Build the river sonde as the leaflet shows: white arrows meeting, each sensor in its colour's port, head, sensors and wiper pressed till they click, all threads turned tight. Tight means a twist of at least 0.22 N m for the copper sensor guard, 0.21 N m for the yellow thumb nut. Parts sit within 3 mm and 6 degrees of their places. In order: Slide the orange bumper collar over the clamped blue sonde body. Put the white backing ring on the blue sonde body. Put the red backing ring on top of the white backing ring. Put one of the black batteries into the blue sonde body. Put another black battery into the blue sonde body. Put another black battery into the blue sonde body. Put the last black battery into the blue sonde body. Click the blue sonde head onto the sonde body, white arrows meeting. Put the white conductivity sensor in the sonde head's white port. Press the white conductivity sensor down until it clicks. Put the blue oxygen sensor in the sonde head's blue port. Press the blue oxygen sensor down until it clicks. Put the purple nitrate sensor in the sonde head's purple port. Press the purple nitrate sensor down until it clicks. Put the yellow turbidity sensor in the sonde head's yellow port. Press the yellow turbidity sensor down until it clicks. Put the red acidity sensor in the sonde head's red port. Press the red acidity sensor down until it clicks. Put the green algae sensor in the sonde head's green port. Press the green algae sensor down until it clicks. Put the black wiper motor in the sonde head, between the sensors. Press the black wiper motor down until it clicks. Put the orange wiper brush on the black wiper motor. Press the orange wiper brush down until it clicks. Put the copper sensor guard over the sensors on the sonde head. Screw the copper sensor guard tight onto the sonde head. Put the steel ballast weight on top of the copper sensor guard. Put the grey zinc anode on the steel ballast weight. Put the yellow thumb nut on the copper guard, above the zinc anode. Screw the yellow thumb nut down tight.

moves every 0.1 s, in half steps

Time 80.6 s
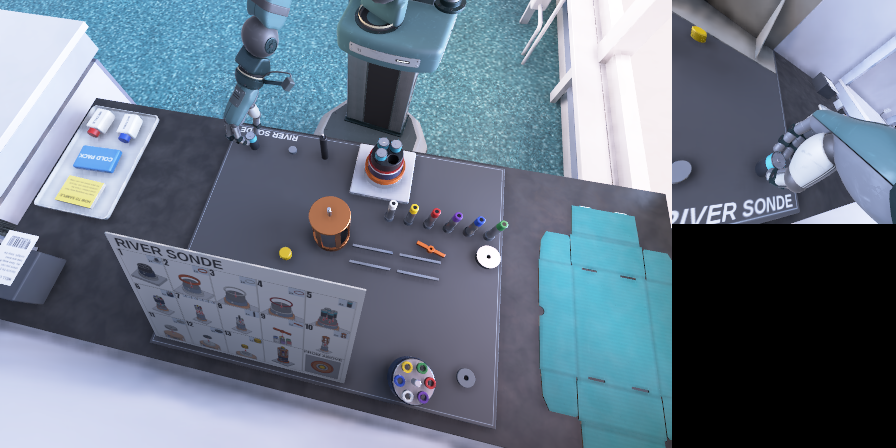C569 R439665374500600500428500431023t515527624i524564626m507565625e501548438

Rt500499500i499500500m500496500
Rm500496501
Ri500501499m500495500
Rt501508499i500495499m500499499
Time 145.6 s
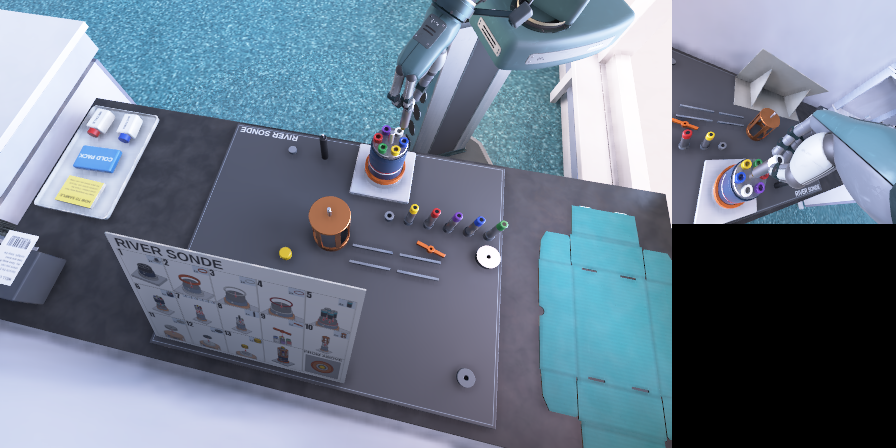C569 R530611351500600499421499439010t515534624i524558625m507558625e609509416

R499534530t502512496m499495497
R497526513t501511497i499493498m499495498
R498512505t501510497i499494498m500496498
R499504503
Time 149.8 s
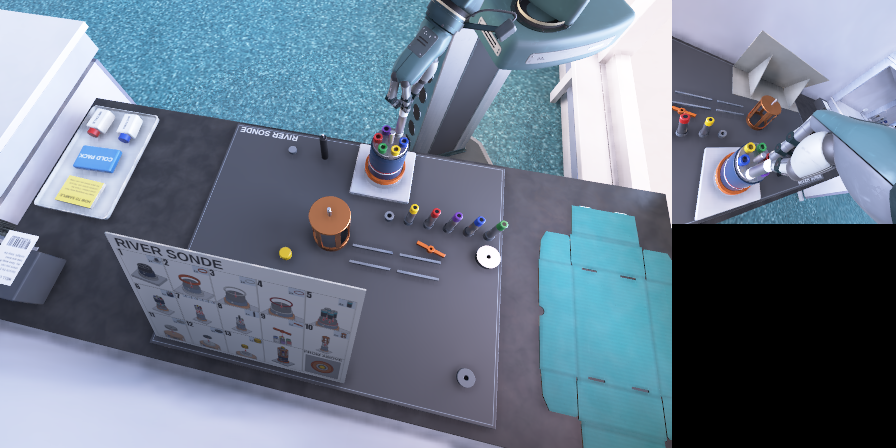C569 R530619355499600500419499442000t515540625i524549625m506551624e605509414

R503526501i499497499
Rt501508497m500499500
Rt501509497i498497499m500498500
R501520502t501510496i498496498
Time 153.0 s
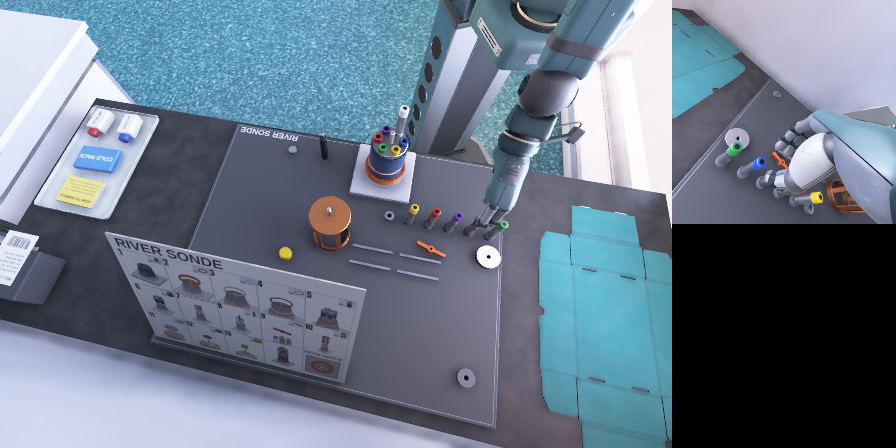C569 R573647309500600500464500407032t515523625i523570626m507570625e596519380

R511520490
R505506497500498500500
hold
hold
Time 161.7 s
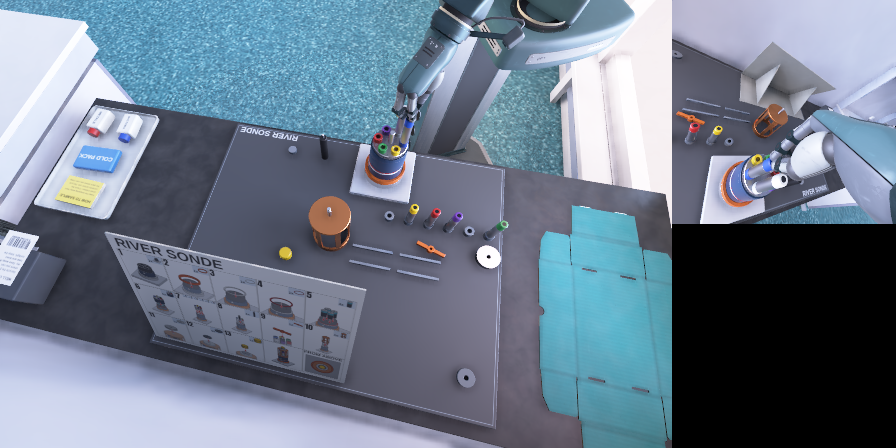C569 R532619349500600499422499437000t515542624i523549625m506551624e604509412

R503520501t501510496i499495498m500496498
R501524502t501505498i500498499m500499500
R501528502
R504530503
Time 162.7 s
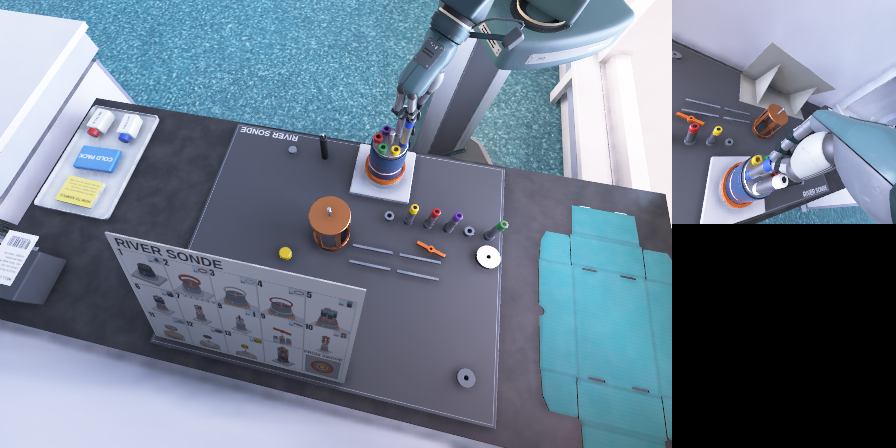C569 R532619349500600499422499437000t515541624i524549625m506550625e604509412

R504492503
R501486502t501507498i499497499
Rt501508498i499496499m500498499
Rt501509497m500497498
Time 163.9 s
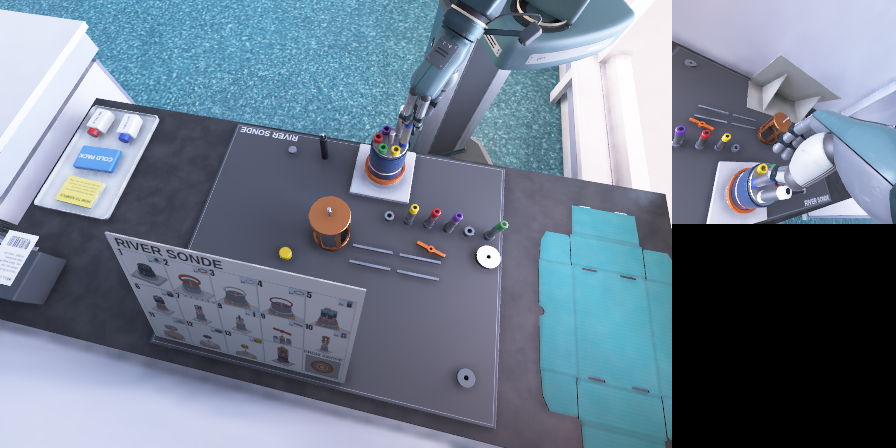C569 R537616343500600500427500431025t515527624i525565626m507567625e606509414

R546542444500482500500
R551552437500480500500i499504500
R554556433500480500500
R556560432499480498500
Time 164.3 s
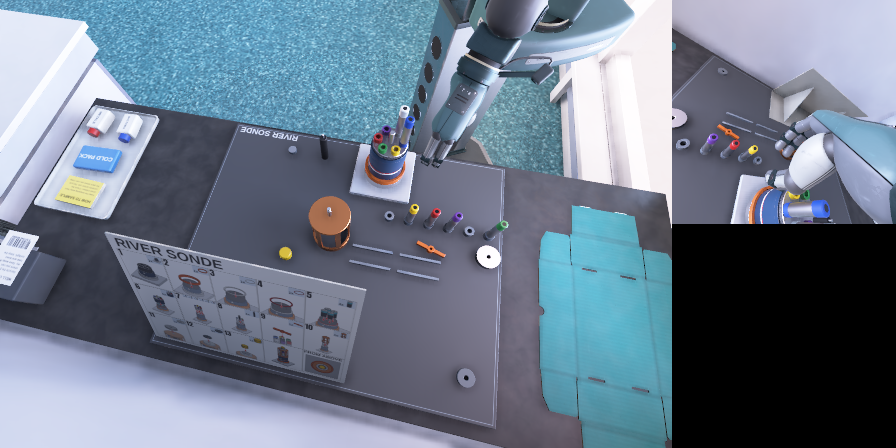C569 R547627330500600501439500421032t515524624i524570625m506570625e600511404

R556562432499480498500
R553564436498480501500
R552562438498482501500
R547558446499486498500
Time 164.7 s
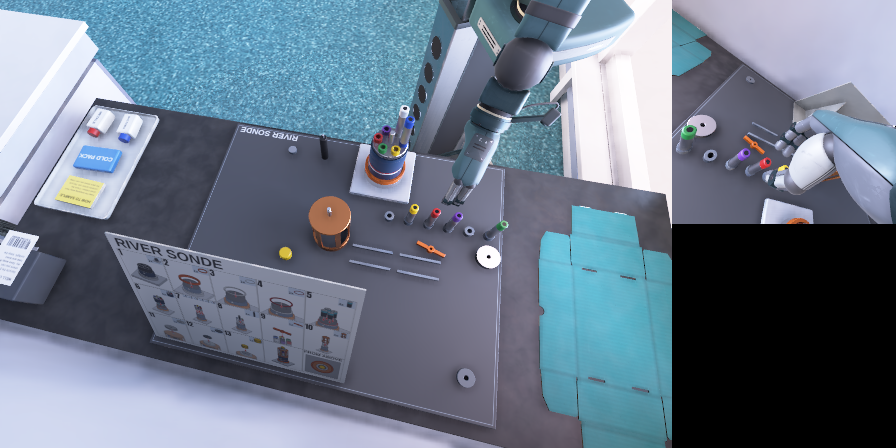C569 R557641317500600501451501413032t515523624i524570625m506570625e594515390

R538552454497488499500
R527544469498492501500
R516536483500496500500
R510520493500498500500
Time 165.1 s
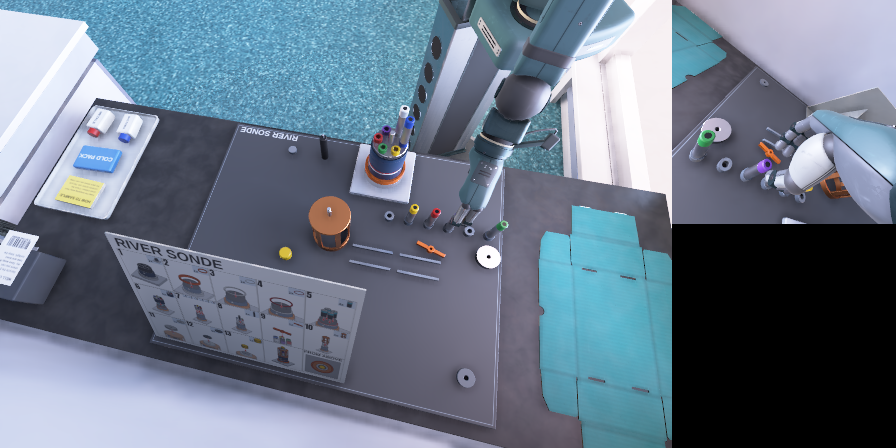C569 R562650311500600501455501411032t515523624i524570625m506570625e592521379

hold
hold
hold
R499516498
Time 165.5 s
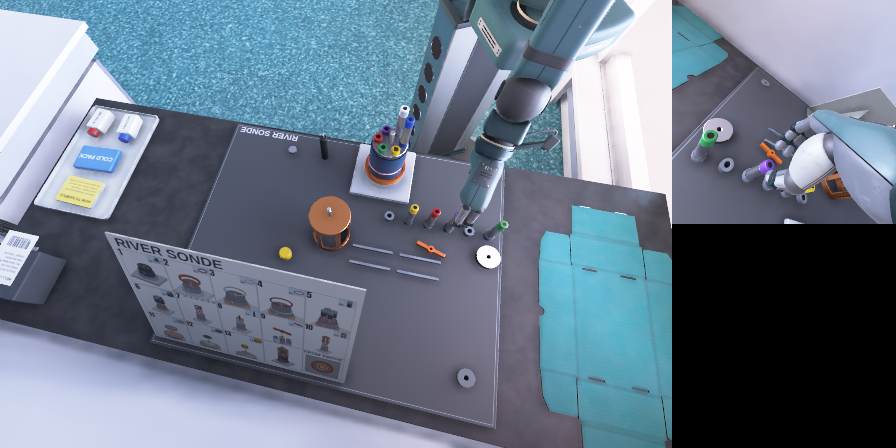C569 R562650311500600500455500410032t515523624i524570625m506570625e592521378

R499530498
R499530498
R500522500
R500512500
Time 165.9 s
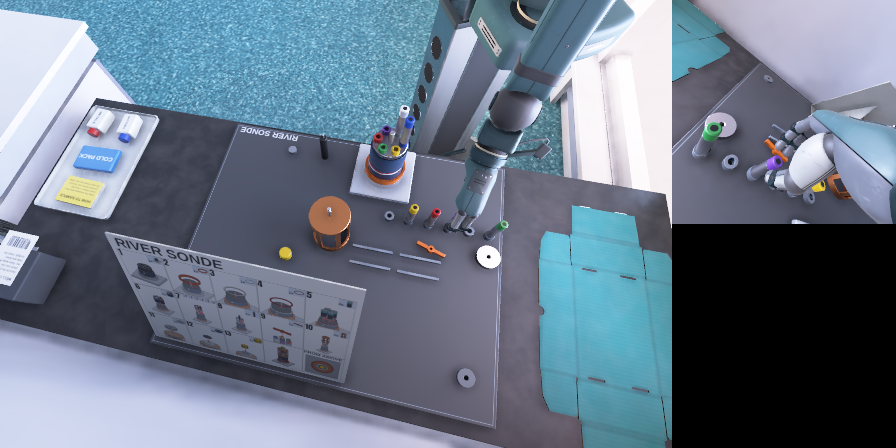C569 R562656311500600500455500410032t515523624i524570625m506570625e590525374

R500504500
hold
hold
Rt500505500i500495500m500495500
hold
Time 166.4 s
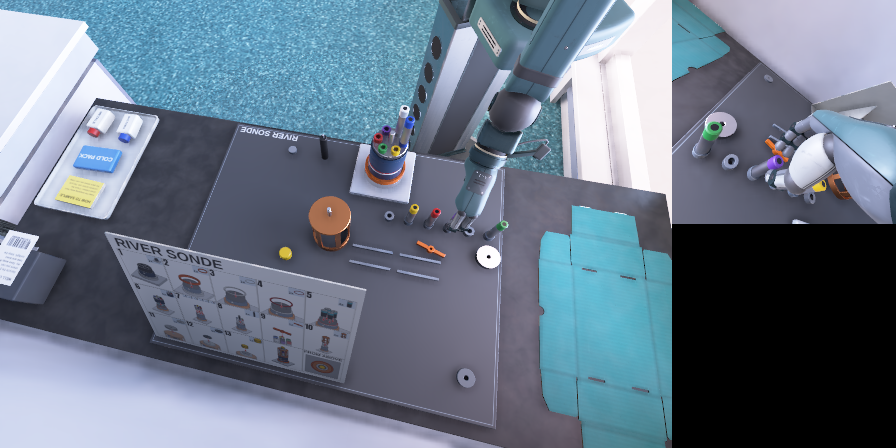C569 R562656311500600500455500410028t515525624i524568625m506568625e589525374

Rt500505500i500495500
Rt500504500i500495500m500495500
Rt500504500i500495500m500495500
Ri500495500m500495500
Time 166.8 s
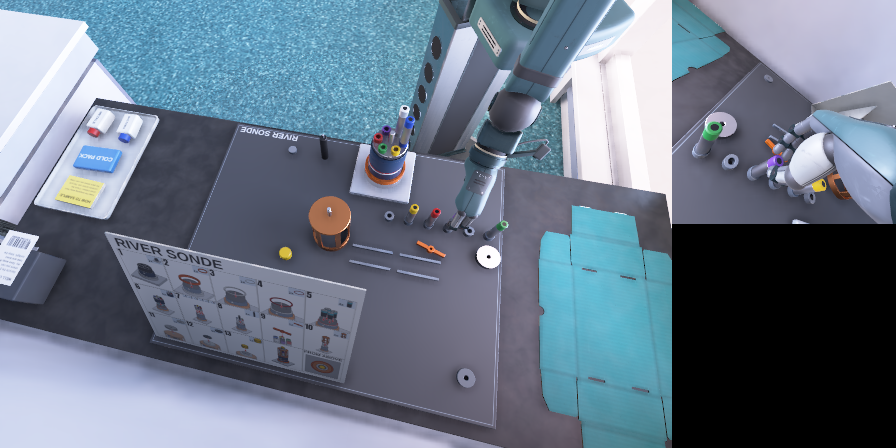C569 R562656311500600500455500410017t515531624i524562625m506562625e589525374

Rt500504500i500495500m500495500
Rt500504500i500495500m500495500
Rt500499500i500495500m500495500
Rt500503499i500498499m500499499
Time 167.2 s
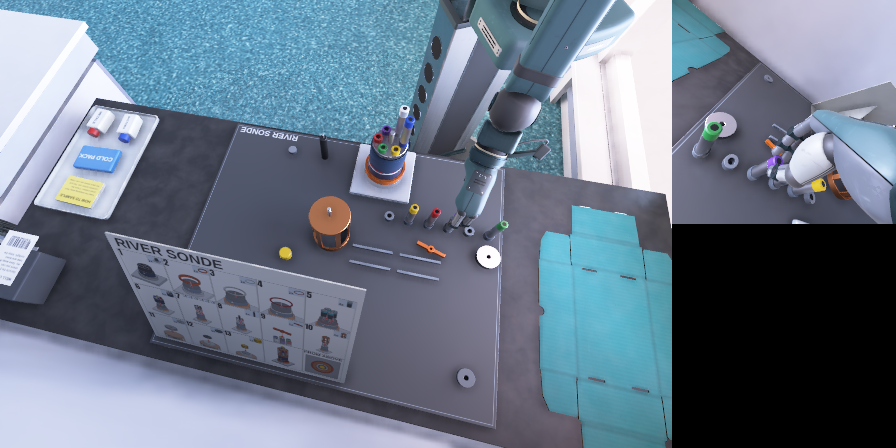C569 R562656311500600500455500411013t515530625i524558626m507558626e589525374

Rt501511497i499496498m500497498
Rt502519494i499495497m499495497
Rt502518494i498493497m499494497
Ri498491497m499492496
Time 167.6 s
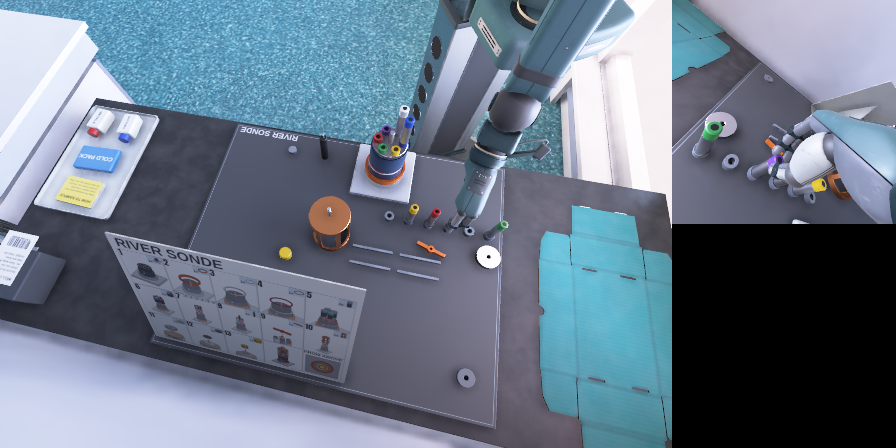C569 R562656311500600500455500410010t516534624i524559625m506558625e589525374

R500496500t501515495
R500480500m500492497
R498460501
R495438507500502500500
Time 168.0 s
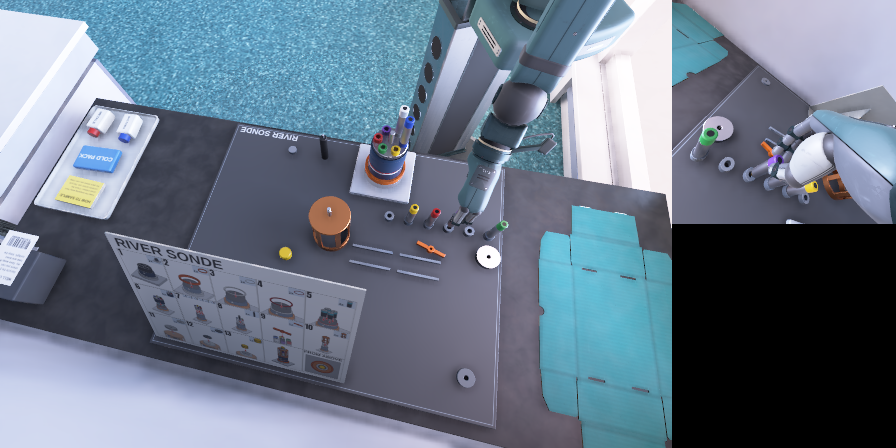C569 R562650311500600500455500411009t516534624i524558625m506558625e591522377

R491422513500504500500
R481412521500506500500
R472408529500510500500
R464412540500514500500
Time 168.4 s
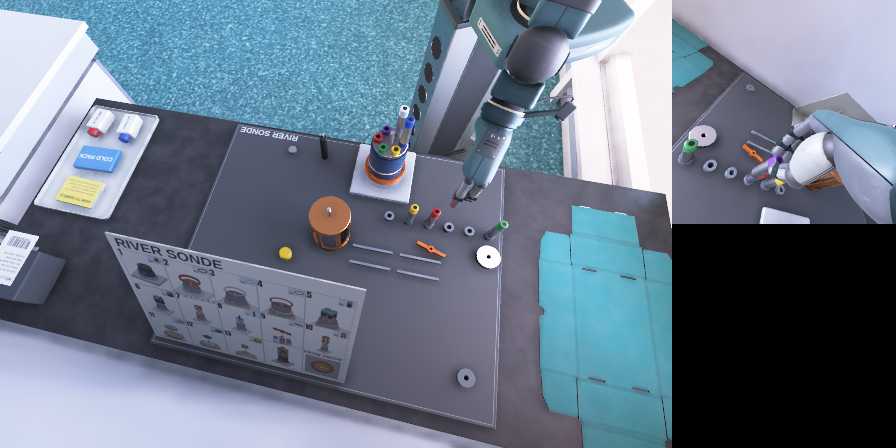C569 R557631316500600499450500414009t516534624i524558625m506558625e597514393

R458416550500516500500
R453420554502516499500
R450422556502518499500
R448422557502518499500
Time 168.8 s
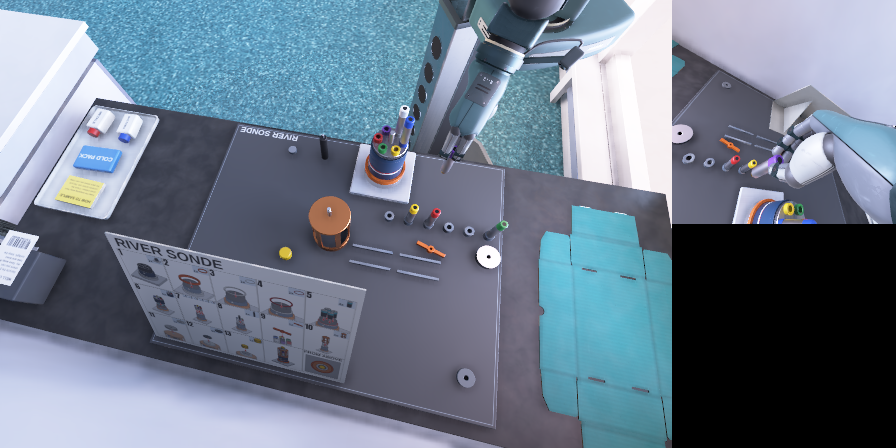C569 R548613328501600499439500421009t516534624i524558625m506558625e605509409

R447422560501518502500
R445424561501520502500
R444430563502520499500
R442450567502522499500
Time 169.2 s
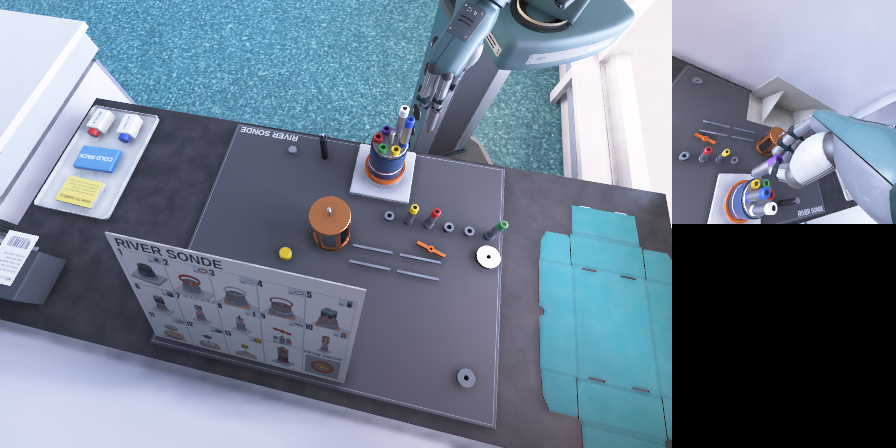C569 R537598341500600500428500431009t516534624i524558625m506558625e612509419

R438472569501524502500
R440492568501522502500
R444506562503520501500
R459518547502514499500
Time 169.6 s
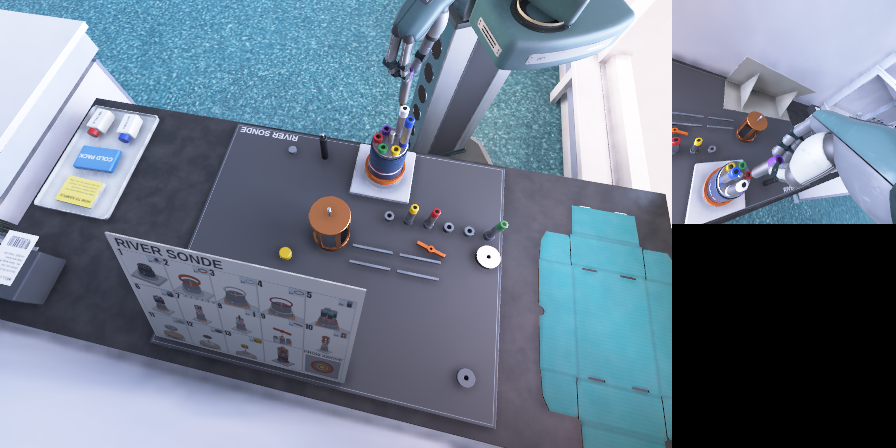C569 R526596353500600500418500443009t516534624i524558625m506558625e614509420

R473522531500510500500
R484516517
R493506508
Rt500515495
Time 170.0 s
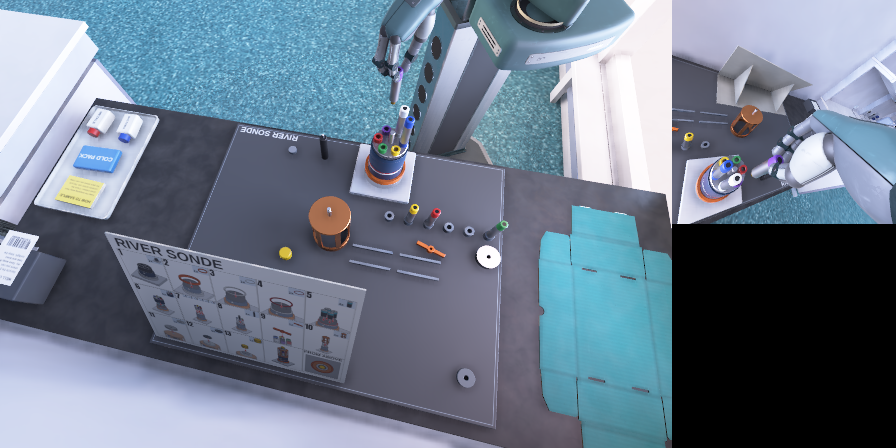C569 R524599356500600500416500446009t516534624i524558625m506558625e612509419

hold
hold
R498500501500500500500
hold
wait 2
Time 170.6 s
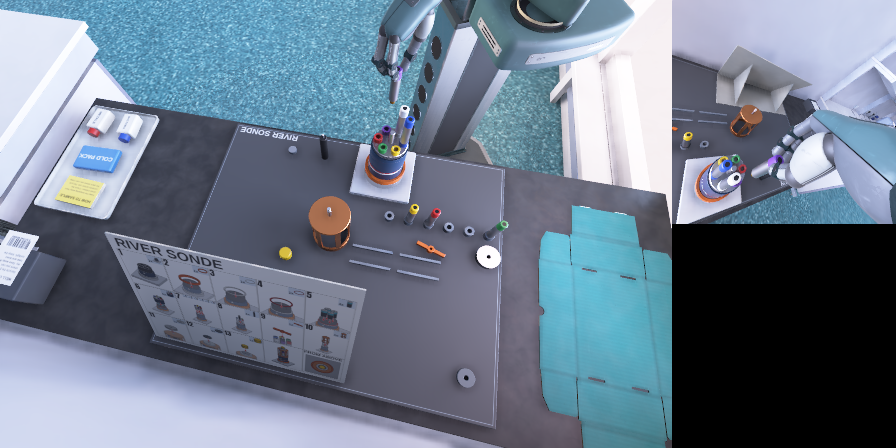C569 R523599357500600500416500446009t515534624i524558625m506558625e612509419

R500514500499498503500
R503532501
R503548501499500503500
R500556500
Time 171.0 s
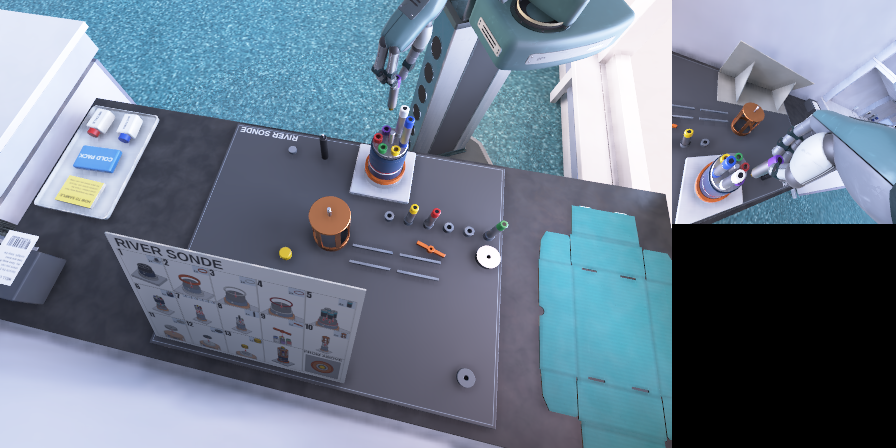C569 R524606357498600499416498445009t515534624i524558625m506558625e610509417

R500556500
R502548499499500503500
R503538501
R503530501
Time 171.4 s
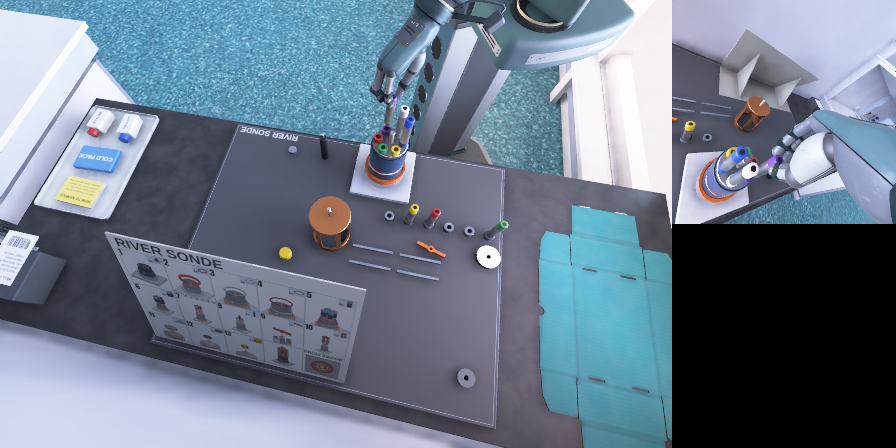C569 R524616357497600499417497445009t515534624i524558625m506558625e605509414

R500522500
R499516498
R500512500
R500510500
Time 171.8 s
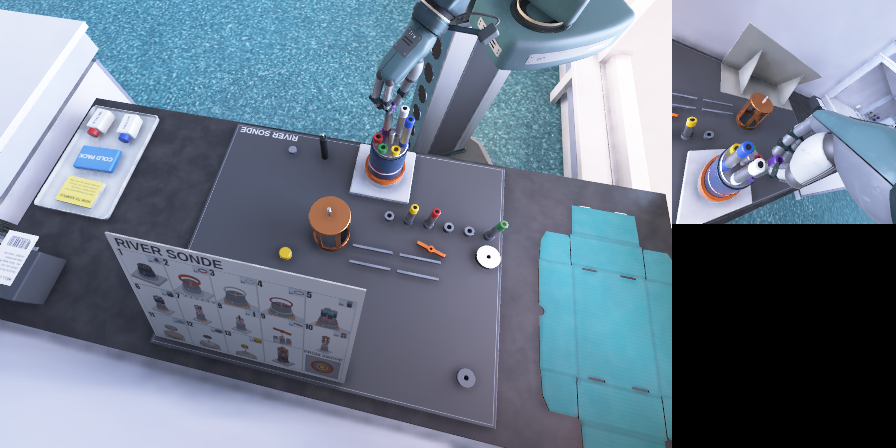C569 R524620357497600499417497445009t515534624i524558625m506558625e602509412

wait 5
R502500499
hold
hold
R500498500500500500500
hold
Rt500511497i499493498m500494497
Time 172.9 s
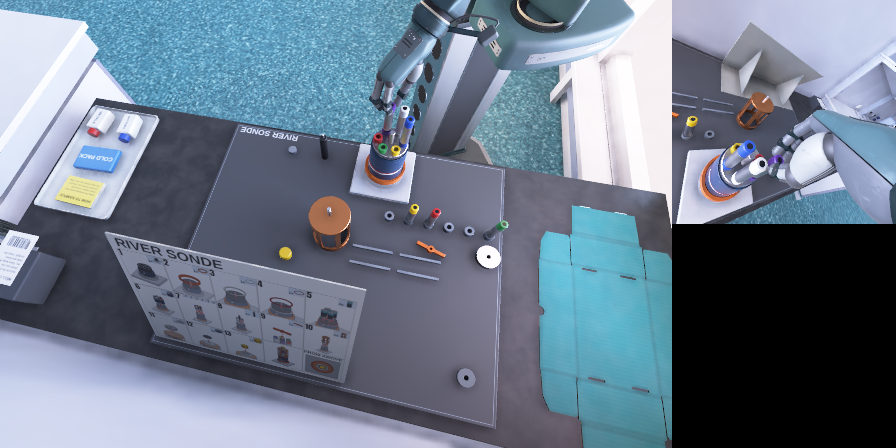C569 R524621356497600498417497445009t515534624i524558625m506558625e601509412

Rt500504499i500498499m500498499
R500498500t500499500i500501500m500501500
Rt500497500i500504500m500503500
R500496500t500495500i500505500m500505500
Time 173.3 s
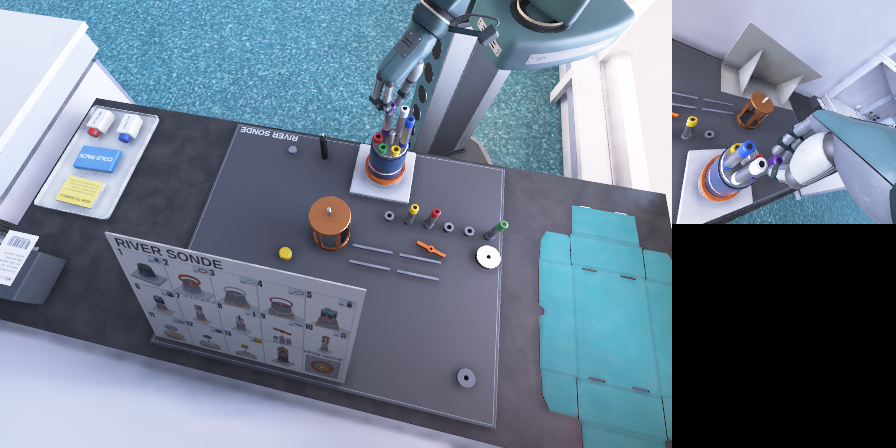C569 R524621356497600498417497445013t515532624i524560625m506560625e602509412

R500486500t500494500i500508500m500508500
R501478502t500497500i500505500m500506500
R503486501m500503500
R500496500
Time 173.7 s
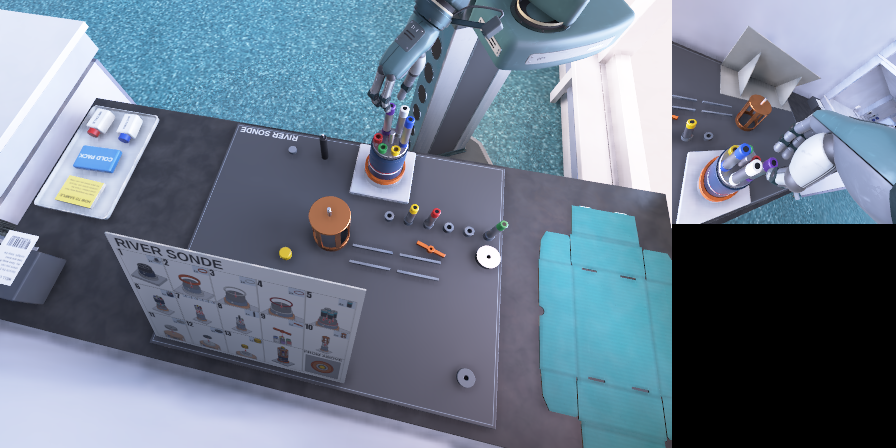C569 R524618357497600498417497445025t515527624i524566625m506567625e604509413

hold
hold
R498500501501500497500t500505500i500495500m500495500
R496500502504502494500
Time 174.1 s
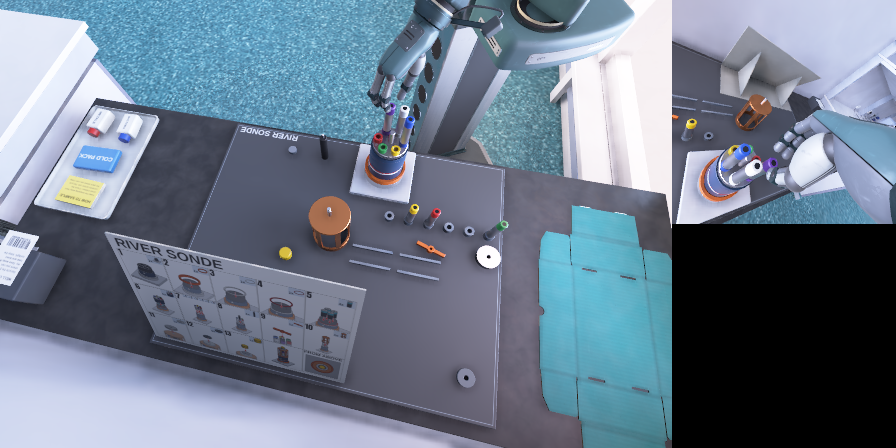C569 R524618357498600499416498445023t515528624i524566625m506566625e604509413

Rt500505500i500495500m500495500
Rt500504500i500495500m500495500
Rt500504500i500495500m500495500
Rt500504500i500494500m500495500
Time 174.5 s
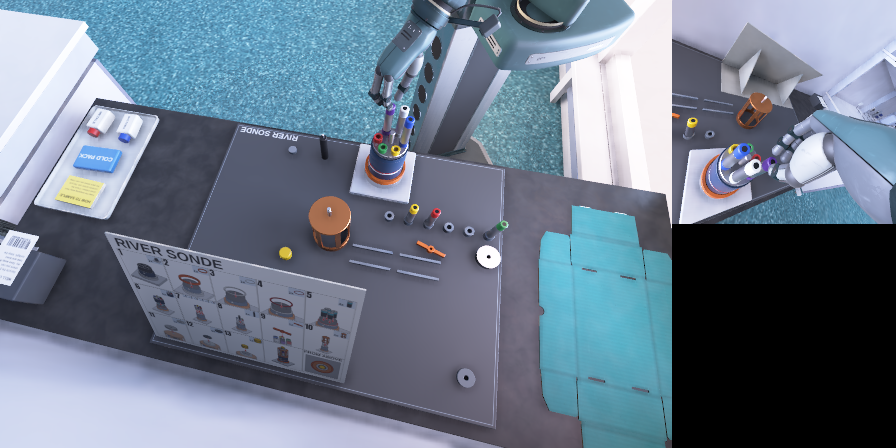C569 R524618357500600500416500446010t515534624i524559626m506559625e603509413

Rt500504500i500494500m500495500
Rt500504500i500494500m500495500
R500504500t500504500i500495500m500495500
R500510500t500504500m500496500
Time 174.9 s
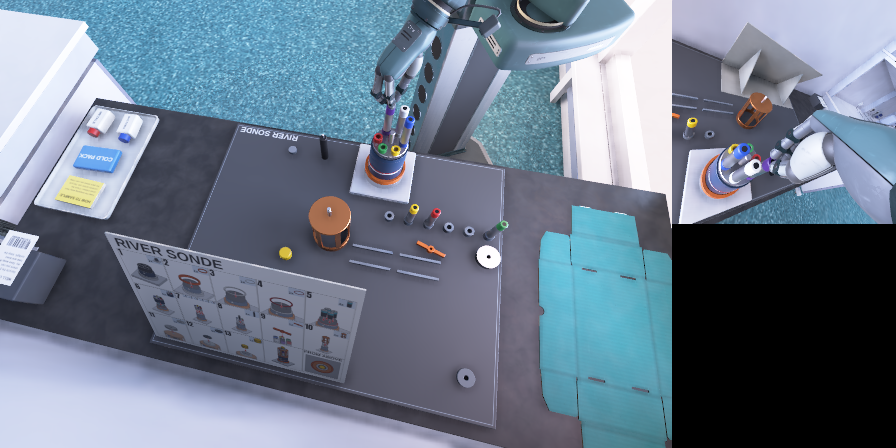C569 R524618357500600500416500446000t515538624i524552626m506553626e603509413

R500512500t500504500
R500514500t500502499i499498499m500499499
R500516500t500508497i498495498m500497499
R502520499t500507497m500498499
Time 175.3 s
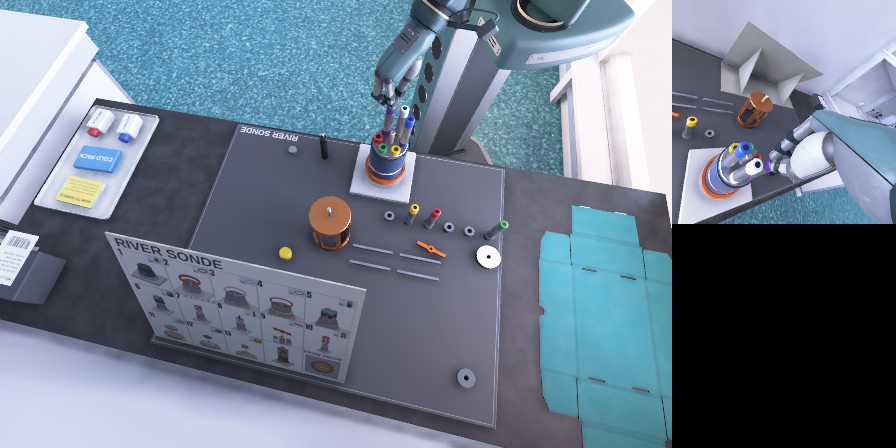C569 R523619357500600500416499446000t515540624i524550625m506549624e602509412

R502524499
R503526501t501508498i499495499
Rt501509497i499494498m500498500
hold
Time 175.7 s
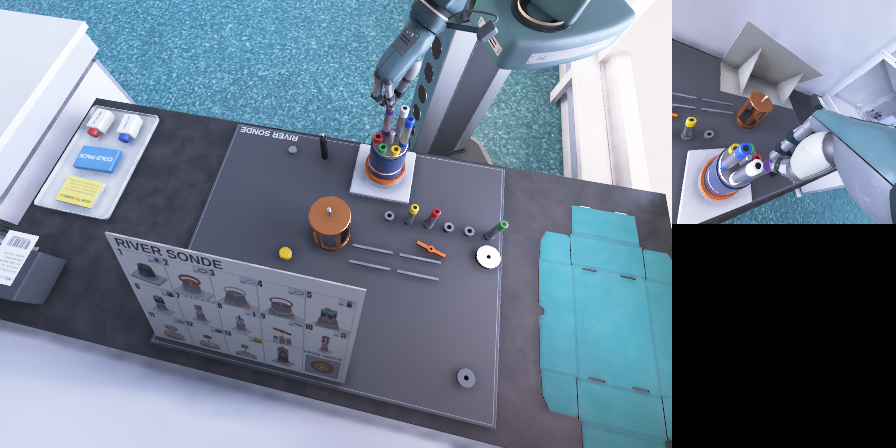C569 R523619357499600499416499446000t515540624i524550626m506549623e601509412

R503520501t501511497i498494498m500497500
R503514501
R503504501t501513496i498493498m499496499
R503496501t501514495i498493497
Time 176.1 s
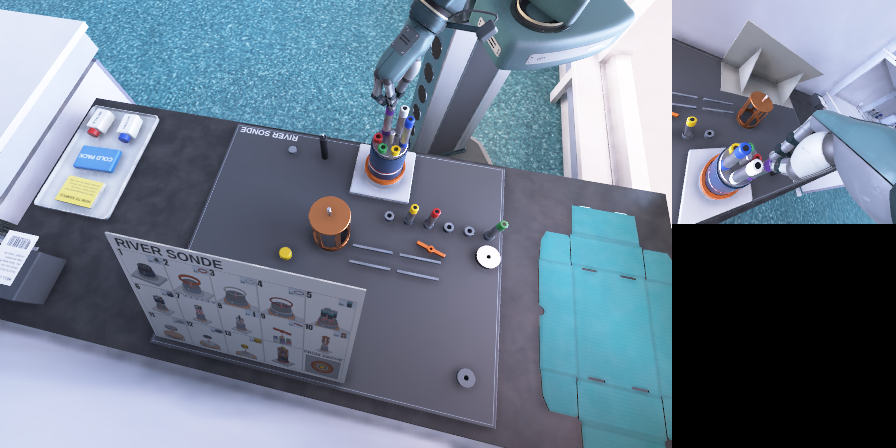C569 R523619357500600500416500446000t515540624i524550626m506548624e602509412

R503488501
R503484501t501510496i498496498m500497498
R500488500t501510496m500496498
Rt501511496
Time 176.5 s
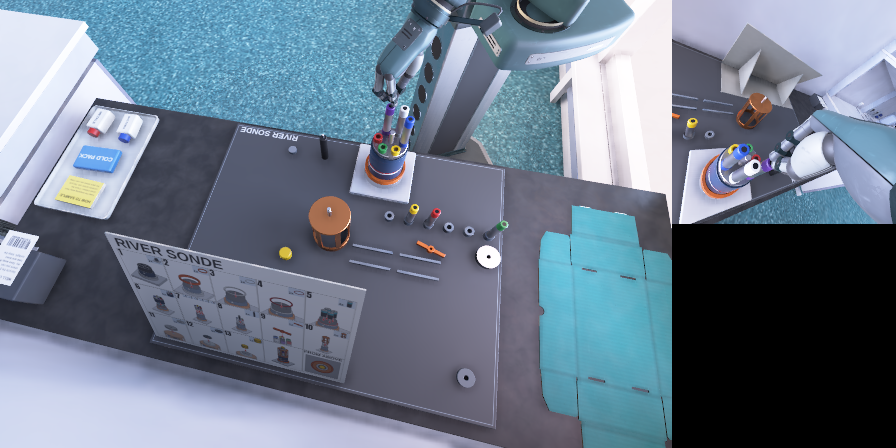C569 R524617357500600500416500446000t515543624i524549625m506549624e604509413

Rt502512495i498494497m500495497
Rt502513495
R502498499
R502484495499500498500t501505497i499500499m500501499
R505472487496502497500t500491500i500511501m501513501
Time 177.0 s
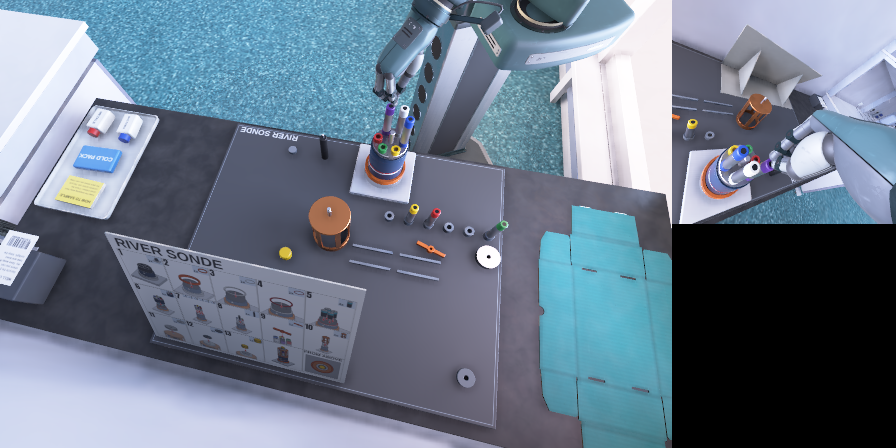C569 R524615356500600500416500446000t516543623i524550625m506549624e604509414

R512476470494504496500t500481501i501516501m501521502
R519492453490504494500t500480502i501517501m500519502
R523508435485506492500t500487501i500513500m499511500
R528522426482508491500
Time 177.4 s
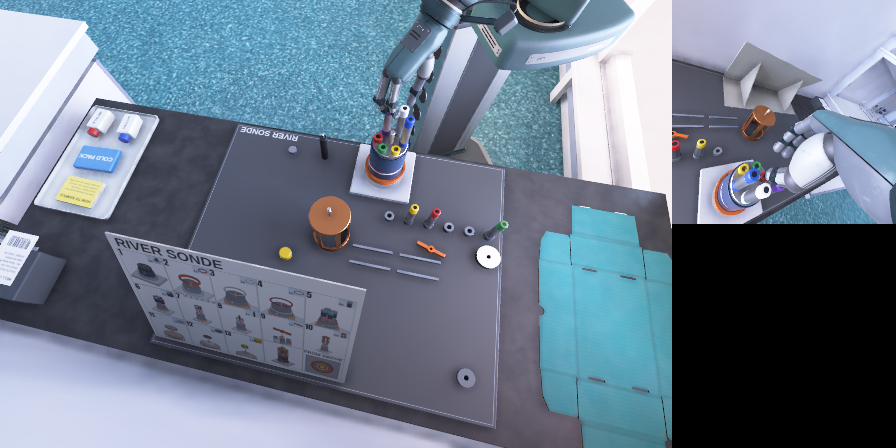C569 R527613347505600492414500449029t516525624i525568626m507569626e604509413

R527542429484508490500
R526562436484508490500
R525576438485508492500
R524582441485506492500
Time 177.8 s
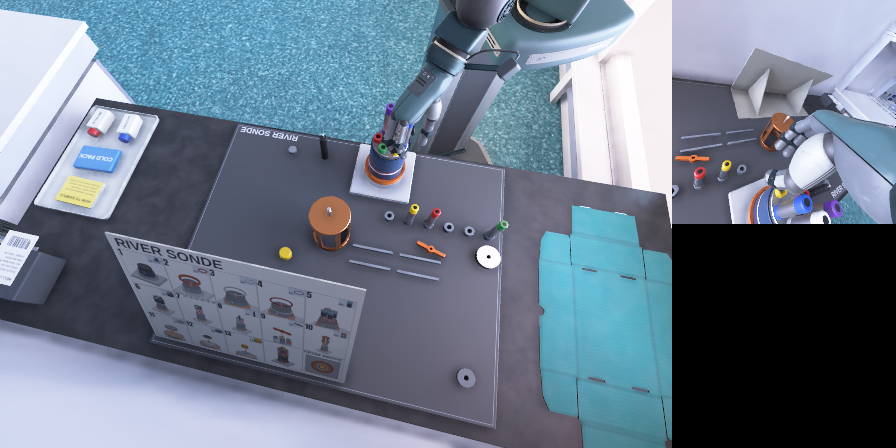C569 R532625332511597480411500454032t516524624i524571625m506570625e595512402

R524582445483506493500
R523580448484506495500
R520574454486506494500
R515564463488506495500
